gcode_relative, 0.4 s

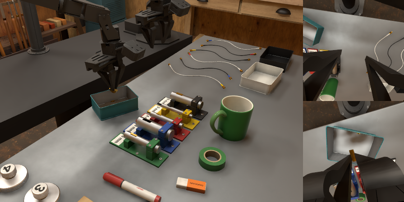R 349 -71 79, 10 1 -99, -12 99 0, 7. L 348 127 157, 6 4 -100, 3 100 4, 50. Camera 885 -531 476, -55 64 -54, 76 65 1

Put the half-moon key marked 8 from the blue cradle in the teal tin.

T1 G91 G1 X-0.3 Y0.3 Z-14.8 A0.2 B-0.1 C0.2 S0.0
